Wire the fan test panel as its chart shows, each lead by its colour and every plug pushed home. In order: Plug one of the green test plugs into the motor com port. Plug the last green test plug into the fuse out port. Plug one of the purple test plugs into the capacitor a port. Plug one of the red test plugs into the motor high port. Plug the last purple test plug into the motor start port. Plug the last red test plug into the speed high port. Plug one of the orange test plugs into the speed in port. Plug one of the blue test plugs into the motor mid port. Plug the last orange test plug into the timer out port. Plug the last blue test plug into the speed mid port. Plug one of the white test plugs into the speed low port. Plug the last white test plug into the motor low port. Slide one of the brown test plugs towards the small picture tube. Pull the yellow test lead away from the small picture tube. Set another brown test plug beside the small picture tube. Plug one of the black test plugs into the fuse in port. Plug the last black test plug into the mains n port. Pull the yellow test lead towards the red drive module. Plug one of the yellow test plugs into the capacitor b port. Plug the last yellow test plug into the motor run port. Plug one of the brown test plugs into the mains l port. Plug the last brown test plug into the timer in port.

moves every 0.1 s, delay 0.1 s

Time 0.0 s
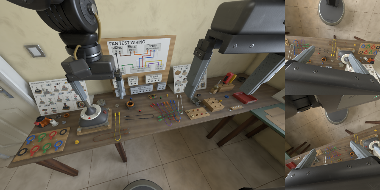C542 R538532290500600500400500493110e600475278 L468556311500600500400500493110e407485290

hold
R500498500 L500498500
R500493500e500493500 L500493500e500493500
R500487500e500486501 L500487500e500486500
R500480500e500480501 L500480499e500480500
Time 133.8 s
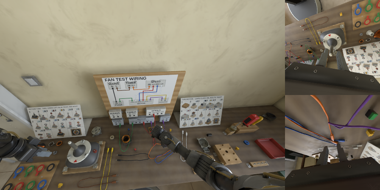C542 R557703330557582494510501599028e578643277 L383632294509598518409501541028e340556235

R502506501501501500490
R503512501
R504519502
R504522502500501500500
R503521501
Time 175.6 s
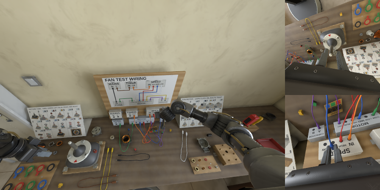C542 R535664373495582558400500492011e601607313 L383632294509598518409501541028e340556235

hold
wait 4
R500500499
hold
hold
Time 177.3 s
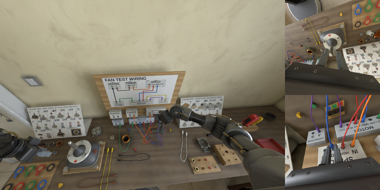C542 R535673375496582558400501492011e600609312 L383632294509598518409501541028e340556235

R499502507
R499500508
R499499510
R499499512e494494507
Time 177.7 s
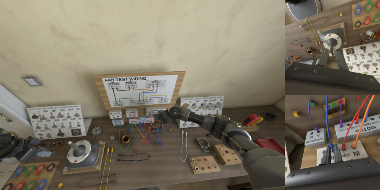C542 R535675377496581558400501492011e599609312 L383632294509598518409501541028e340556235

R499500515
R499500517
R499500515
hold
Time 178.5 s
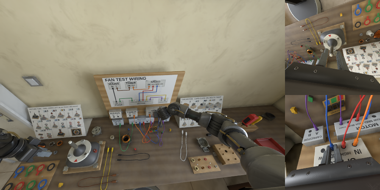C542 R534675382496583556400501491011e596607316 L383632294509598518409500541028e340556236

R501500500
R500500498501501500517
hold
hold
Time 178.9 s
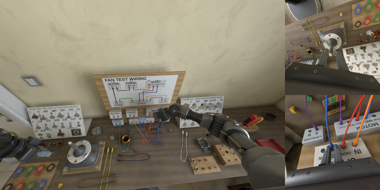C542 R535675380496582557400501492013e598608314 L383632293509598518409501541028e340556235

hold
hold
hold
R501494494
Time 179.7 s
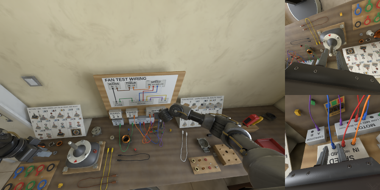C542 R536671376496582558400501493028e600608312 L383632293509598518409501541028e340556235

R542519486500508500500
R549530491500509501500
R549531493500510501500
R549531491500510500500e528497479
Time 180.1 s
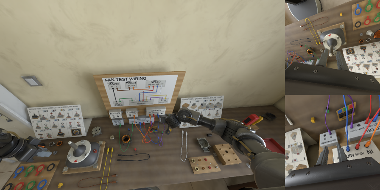C542 R551675369502581558400500503028e612609304 L383632294509598518409501541028e340556235

R549529488499510500500e525496481
R550525487499509500500e524495480
R550525486499510500500e522497479
R550525488500510500500e519497481
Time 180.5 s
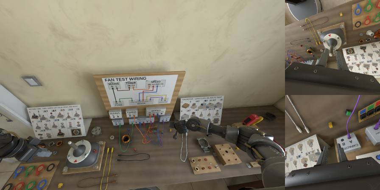C542 R571687364509582556401500517028e622608296 L383632294509598518409501541028e340556235

R546525489500509500500e515499484
R538523492501507500500e510501487
R528521494501506500500e504503491
R517517497
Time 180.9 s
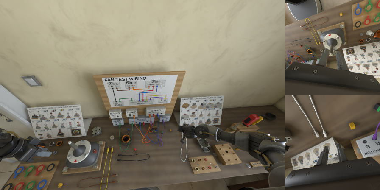C542 R589697360516582555404500529028e628607289 L383632294509598518409500541028e340556235

R509513498500502500500
R504508499
R501505500
hold
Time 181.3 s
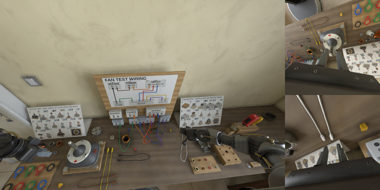C542 R595703359519582555405500533028e628609288 L383632294509598518409501541028e340556235

hold
hold
R500505502
R501511505
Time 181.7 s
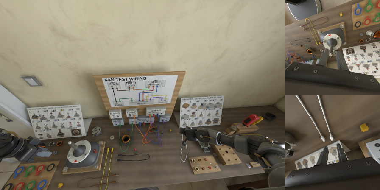C542 R595704359519582555405500533028e628609288 L383632294509598518409501541028e340556235

R501519507
R501522507
R501522504
R500516502500500499500
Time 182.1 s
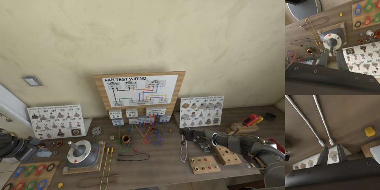C542 R595710361519582555405500533028e624613289 L383632294509598518409501541028e340556235

R499510501
R500504500
R500502500
hold
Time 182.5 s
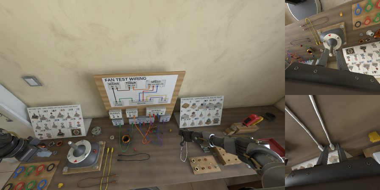C542 R595715362519582555405501533028e620616290 L383632294509598518409501541028e340556235

R500500500
R500499500500500500472
hold
R500500500
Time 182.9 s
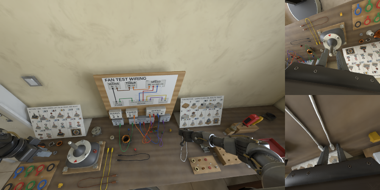C542 R595715362519582555405501532018e620616289 L383632294509598518409501541028e340556235

hold
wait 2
R496493500499499500500
R489485501498498501500e505491505
R477476501496496501500e505488509
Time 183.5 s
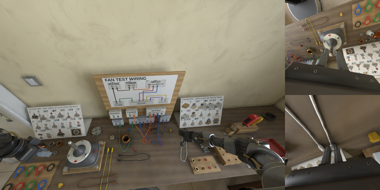C542 R595715362519582554405501532011e621616289 L383632294509598518409501541028e340556235

R466470499494492501500e503488511
R458465498494489501500e501489511
R455462499496488502500e499490512
R454460502500488503500e498491512
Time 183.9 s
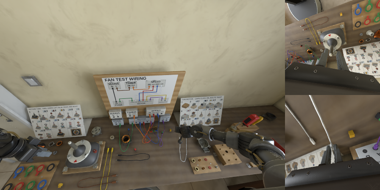C542 R582703361512585550403501522011e622611293 L383632294509598518409501541028e340556235

R455457505503488503500e498491511
R457455509505489502500e495492512
R458455511506489501500e492492515
R459457512505490500500e486493519
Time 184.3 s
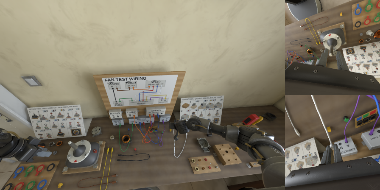C542 R564686363501584554400497506011e621607298 L383632294509598518409500541028e340556235

R461458513503491499500e479493524
R468466513501494498500e476493525
R476473514500496498500
R486482513499498498500
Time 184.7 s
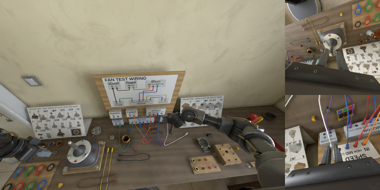C542 R549669368495581558400498493011e614604307 L383632294509598518409501541028e340555235

R493488511499499499500
R498494507
R499497504
hold
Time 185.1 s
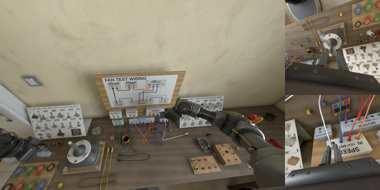C542 R544664373495582557400500491011e609602312 L383632293509598518409501541028e340556235

hold
hold
hold
hold
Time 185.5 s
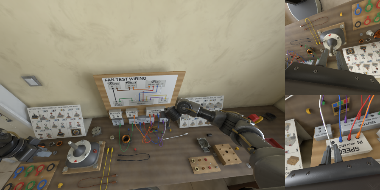C542 R544663373495582557400500491011e609602312 L383632294509598518409501541028e340556235

hold
hold
hold
hold
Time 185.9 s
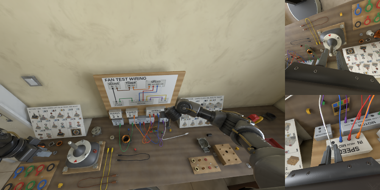C542 R544663373495582557400500491011e609602312 L383632294509598518409501541028e340556235

R500504500500499500500
R500508501
R500515501
R500519502501500500500
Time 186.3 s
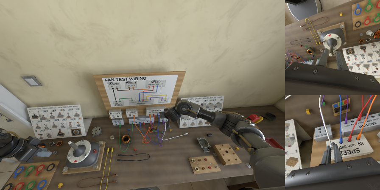C542 R544666374495582557400500491011e609602312 L383632294509598518409501541028e340556235

R500520503
R500517504
R500512505
R499507505
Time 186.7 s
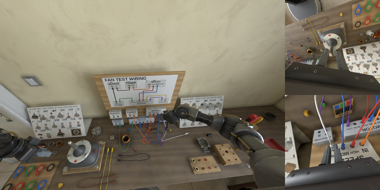C542 R544673375495582558400500491011e608605310 L383632294509598518409501541028e340556235

R499503506
R499500508
R500499511
R499499512e494495507
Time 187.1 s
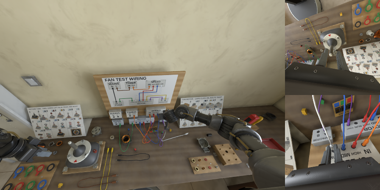C542 R544674378495582558400500491011e607606310 L383632294509598518409501541028e340556235

R499500515
R499500517
R499500515
hold
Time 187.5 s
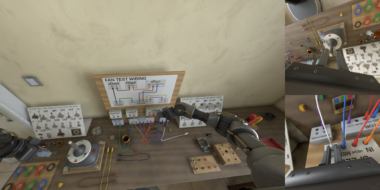C542 R544674383495582556401500490011e605605314 L383632294509598518409500541028e340556236

hold
hold
R500500507 L500501503
R501500502 L500501503
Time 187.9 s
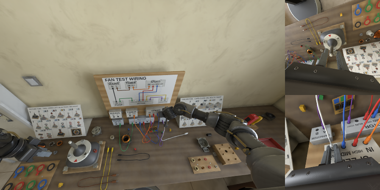C542 R544674383495583556400501490011e604605314 L383632294509598518409500541028e340556236

R500500499
R500500498501500500517
R500500498
hold
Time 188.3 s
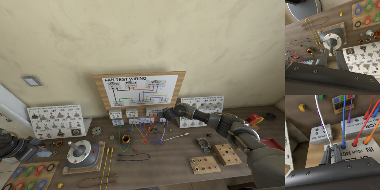C542 R544674381495582557400501491018e605605312 L383632293509598518409501541028e340556235

hold
hold
hold
hold
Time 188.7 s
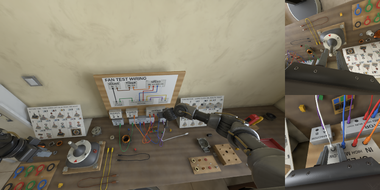C542 R544674381495582557400501490028e606605312 L383632293509598518409501541028e340556235

hold
R501494493
R503488485500501500500
R510486474499504501500
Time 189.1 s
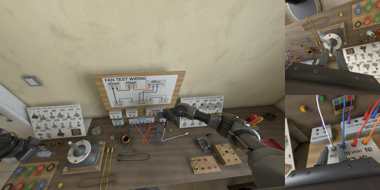C542 R544673379495582557400501491028e606605312 L383632293509598518409501541028e340556235

R518490468499509501500e514501490
R531505471499516501500
R538521479498522501500
R542532486498525500500
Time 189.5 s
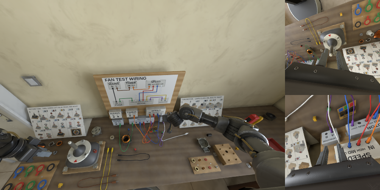C542 R553672368503582557400499507028e612606307 L383632294509598518409501541028e340556235

R541533490500526500500
R540532493502527499500
R539529495503527499500e497513489
R536524496503527499500e493513491
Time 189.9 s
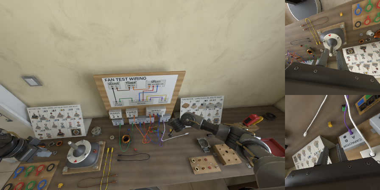C542 R570685364524582552410499543028e613612300 L383632293509598518409501541028e340556235

R535520496503527498500e490518488
R534518494502528498500e488525482
R535516492502527497500e489525479
R536514489502527497500e489520483
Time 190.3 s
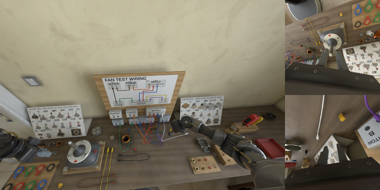C542 R584693362544580542433498574028e610620295 L383632293509598518409501541028e340556235

R535513487501525496500
R529513489501521496500
R522514491501516497500e494507495
R514513495501511498500
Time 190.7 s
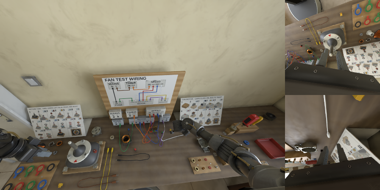C542 R597699357559577526460500592028e606626290 L383632293509598518409500541028e340556235

R509511497501506498500
R504507499
R501504499500501500500
hold
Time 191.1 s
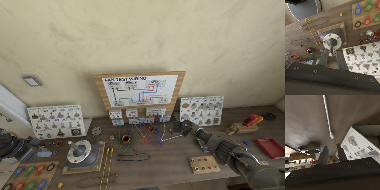C542 R601703356563575521468500595028e604627290 L383632293509598518409501541028e340556235

hold
hold
R502506501
R504512503
R506519504
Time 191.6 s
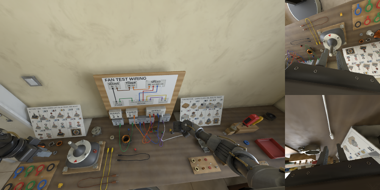C542 R601704356562575521468500595028e604627290 L383632293509598518409501541028e340556235

R506523505500499500500
R504521503
R502516501
R500510500
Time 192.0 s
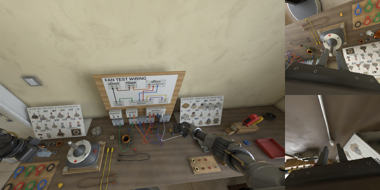C542 R603713358563575521468500595028e601626294 L383632293509598518409501541028e340556235

R500505500
hold
hold
R501500500500500500472
hold
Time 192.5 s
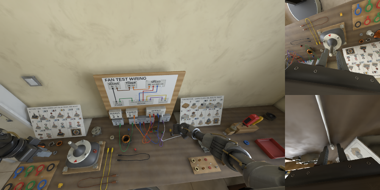C542 R603715358562575521468500595028e599627295 L383632293509598518409501541028e340556235

hold
hold
hold
hold
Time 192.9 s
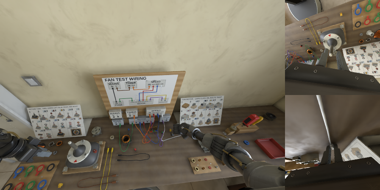C542 R603715358562575521468500595011e599626295 L383632293509598518409501541028e340556235

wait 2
R499491500501499500500
R497481500503497500500
R491469501505493500500
R483461501506489499500
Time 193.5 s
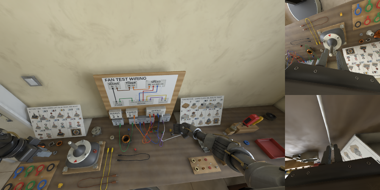C542 R603712358562575524466498594011e602626293 L383632293509598518409501541028e340556235

R474456500507485499500
R467457498506482499500
R462458497506480498500
R459460496506480497500
